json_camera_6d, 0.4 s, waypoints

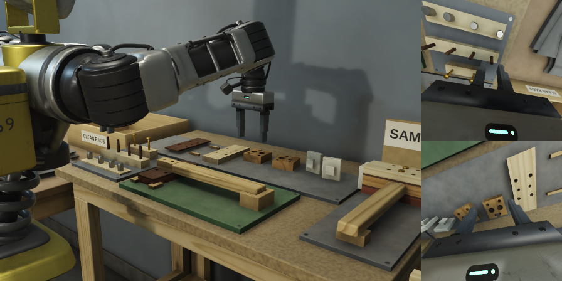R 112 -15 1118, 0 97 25, -69 -18 70, 69. L -302 -36 1190, 1 97 26, -75 -16 64, 24. Base. Camera 1220, -1 -97 -26
{"right": {"position": [0.112, -0.015, 1.118], "rotation": [-0.725, 0.172, -0.667, -0.689, -0.177, 0.703], "gripper": 0.069}, "left": {"position": [-0.302, -0.036, 1.190], "rotation": [-0.665, 0.196, -0.720, -0.747, -0.163, 0.645], "gripper": 0.024}, "base": [0.000, 0.000, 0.000]}

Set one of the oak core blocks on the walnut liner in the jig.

{"right": {"position": [0.125, -0.015, 1.132], "rotation": [-0.630, 0.204, -0.750, -0.777, -0.153, 0.611], "gripper": 0.069}, "left": {"position": [-0.302, -0.036, 1.189], "rotation": [-0.666, 0.198, -0.720, -0.746, -0.156, 0.647], "gripper": 0.024}, "base": [0.000, 0.000, 0.000]}
